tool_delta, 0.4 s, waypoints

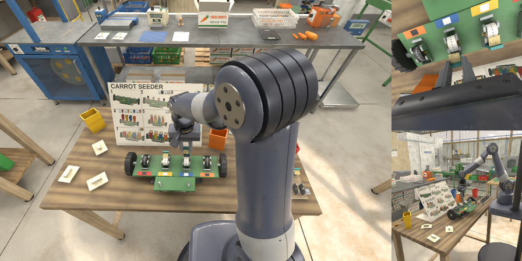R -38 580 403, 1 100 -1, -100 1 2, 23. Base. Camera 715, 0 76 65, 100 0 0

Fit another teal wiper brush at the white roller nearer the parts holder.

R500499505500500500477 B500500500
